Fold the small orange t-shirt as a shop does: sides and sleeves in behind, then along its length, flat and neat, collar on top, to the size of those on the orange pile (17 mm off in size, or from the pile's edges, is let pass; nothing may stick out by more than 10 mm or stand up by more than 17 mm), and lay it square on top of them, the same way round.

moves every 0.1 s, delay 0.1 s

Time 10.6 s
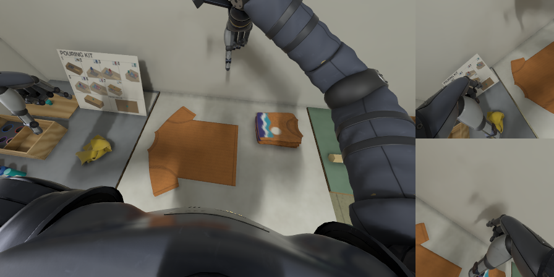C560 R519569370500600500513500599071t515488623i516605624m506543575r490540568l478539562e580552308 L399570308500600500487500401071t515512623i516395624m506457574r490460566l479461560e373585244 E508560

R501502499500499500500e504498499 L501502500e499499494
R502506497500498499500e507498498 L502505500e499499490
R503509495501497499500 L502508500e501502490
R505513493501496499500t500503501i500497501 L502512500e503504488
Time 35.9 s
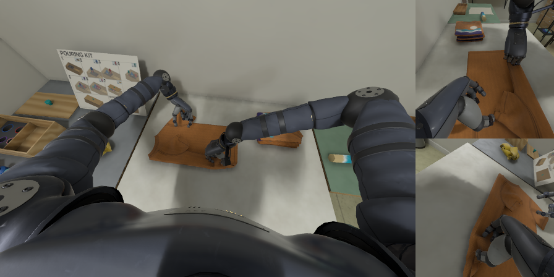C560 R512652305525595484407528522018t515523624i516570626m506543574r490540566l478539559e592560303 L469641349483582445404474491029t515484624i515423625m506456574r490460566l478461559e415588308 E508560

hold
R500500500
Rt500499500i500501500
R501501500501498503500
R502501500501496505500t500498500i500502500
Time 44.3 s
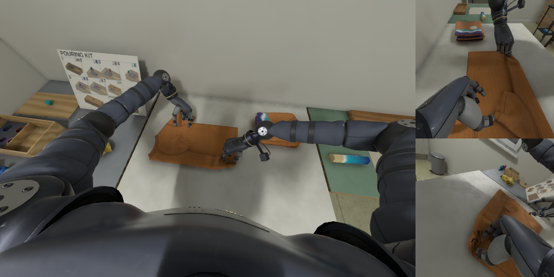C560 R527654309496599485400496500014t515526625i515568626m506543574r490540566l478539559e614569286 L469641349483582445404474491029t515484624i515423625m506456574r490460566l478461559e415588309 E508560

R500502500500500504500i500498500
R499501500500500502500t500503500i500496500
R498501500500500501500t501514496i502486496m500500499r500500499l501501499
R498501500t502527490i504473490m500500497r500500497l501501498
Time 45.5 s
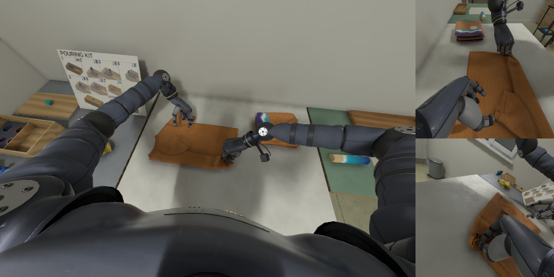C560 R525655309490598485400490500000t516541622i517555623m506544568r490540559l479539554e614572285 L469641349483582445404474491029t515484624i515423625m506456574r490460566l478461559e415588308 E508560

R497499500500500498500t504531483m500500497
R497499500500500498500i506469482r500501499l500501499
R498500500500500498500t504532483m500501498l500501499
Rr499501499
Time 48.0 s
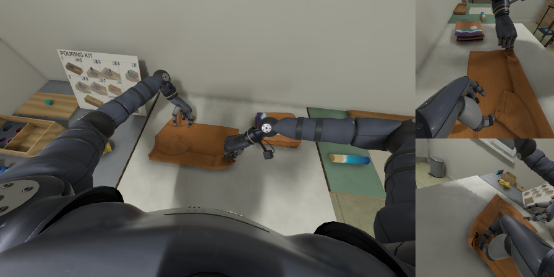C560 R527647308494599485400494500000t516541623i517554624m507545563r490543556l478542551e616565286 L469641349483582445404474491029t515484624i515423625m506456574r490460566l478461559e415588309 E508560

hold
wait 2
R501501500
R502502500
R504504500
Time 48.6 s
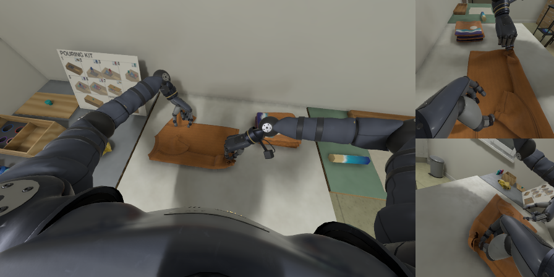C560 R527647308494599485400494500000t516541623i517554624m507545563r490543556l478542551e616565286 L469641349483582445404474491029t515484624i515423625m506456574r490460566l478461559e415588308 E508560

R505506501
R505507501
R505507501
R505507501
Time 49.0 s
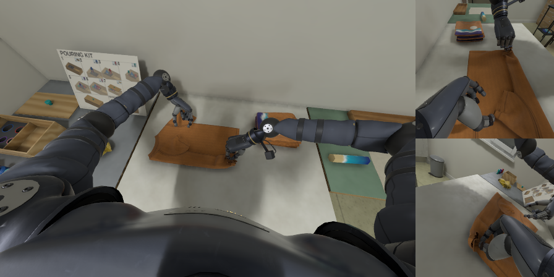C560 R529649309494599485400494500000t516541623i517554624m507545563r490543556l478542551e617566285 L469641349483582445404474491029t515484624i515423625m506456574r490460566l478461559e415588308 E508560

R505506501
R505506500
R505506500
R504505501
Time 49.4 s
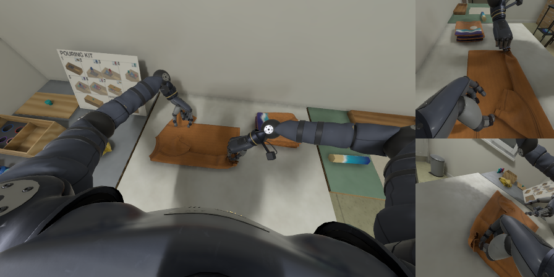C560 R531652309494599485400494500000t516541623i517554624m507545563r490543556l478542551e617568283 L469641349483582445404474491029t515484624i515423625m506456574r490460566l478461559e415588308 E508560

R502503501t504531483i506470482
R501501500t503527487i505474486
Rt502525488i504476488
Rt501519492i503482492m500500502r500499502l500499501
R500499500t500504498i501495498m500499504r500499504l501498505
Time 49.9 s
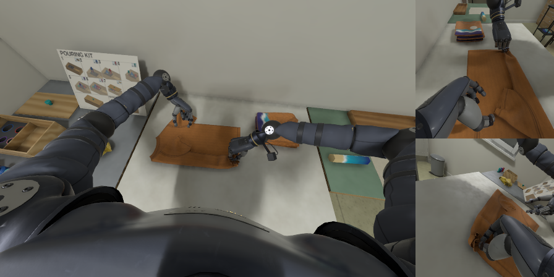C560 R532654309494599485400494500000t516541623i517554624m507545563r490543556l478542551e617569283 L469641349483582445404474491029t515484624i515423625m506456574r490460566l478461559e415588308 E508560

Rt499495501i499505501m500499509r500496507l501497506
Rt499493501i497507501m500500506r500498508l501498507
Rt499493502i498508502m500501505r500499505
Rt499494501m500500502r500501503l500500502
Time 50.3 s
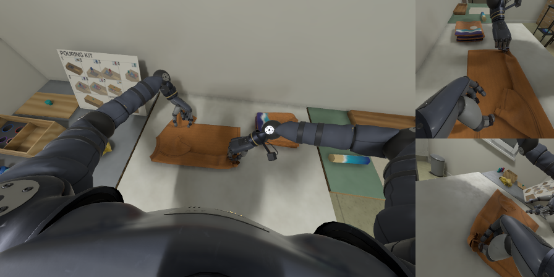C560 R532654309494599485400494500000t515537624i517557625m507543570r490540563l479539557e617569283 L469641349483582445404474491029t515484624i515423625m506456574r490460566l478461559e415588308 E508560

Rt500497500m500500502l500500501
R500499500t500499500i500501500m500500502r500500501
hold
hold
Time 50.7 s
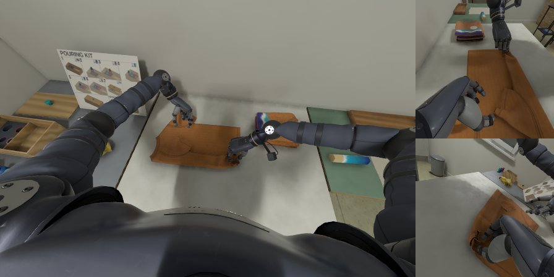C560 R532653309494599485400494500006t515532624i516562626m507544573r490541566l479539559e617569283 L469641349483582445404474491029t515484624i515423625m506456574r490460566l478461559e415588308 E508560

hold
R500499500
R500497500
R500495499
R500495499500501500500
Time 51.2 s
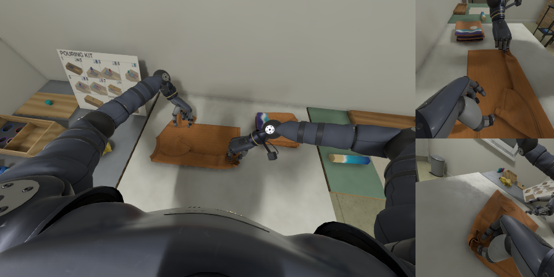C560 R532652309494599485400494500006t515532625i516562626m507544574r490540566l479539559e618569283 L469641349483582445404474491029t515484624i515423625m506456574r490460566l478461559e415588308 E508560

R500494500501502500500
R500494500501505499500
R501494499501508498500e504487500
R501494499502511498500e503484501
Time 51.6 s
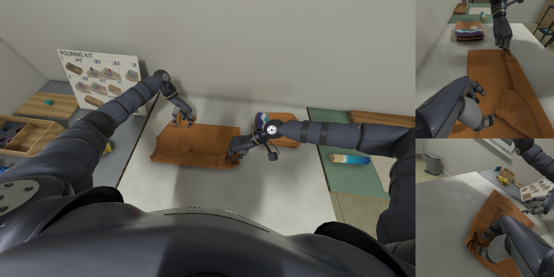C560 R532650309494599486400495506006t515532625i516562626m507544574r490540566l479539559e619566282 L469641349483582445404474491029t515484624i515423625m506456574r490460566l478461559e415588308 E508560

R500495499502513498500e503483501
R500496499502514498500
R500496499502514498500e504487499
R500496498502514498500e507500492
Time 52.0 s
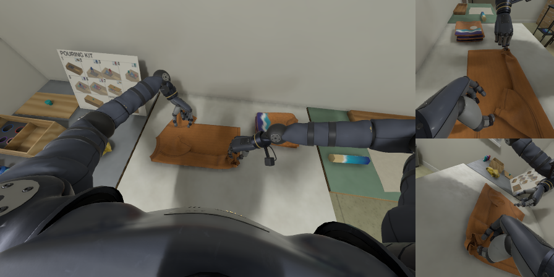C560 R533648309495600491404498528006t515532625i516562626m507544574r490540566l479539559e620558282 L469641349483582445404474491029t515484624i515423625m506456574r490460566l478461559e415588308 E508560

R500497498502515498500
R500497498502515498500
R501497499503515498500
R501498500503515497500
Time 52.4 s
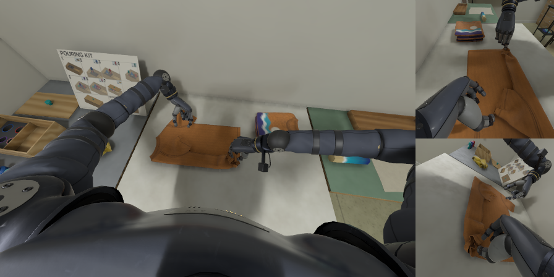C560 R533646308497600496413499549006t515532625i516562626m507544574r490540566l479539559e624565276 L469641349483582445404474491029t515484624i515423625m506456574r490460566l478461559e415588308 E508560

R501499500502515497500
R501499500502513498500
R500500499502511499500
R500500499502508499500
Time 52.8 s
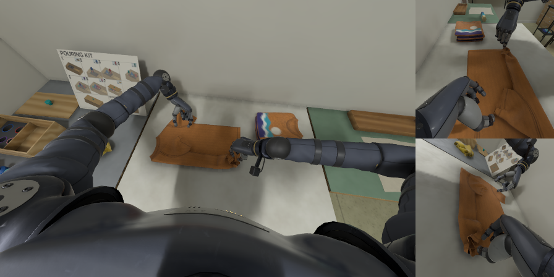C560 R533646308499600499423500564006t515532625i516562626m507544574r490540566l479539559e625571272 L469641349483582445404474491029t515484624i515423625m506456574r490460566l478461559e415588308 E508560

R500500500501504499500
hold
hold
R500500500500501500500
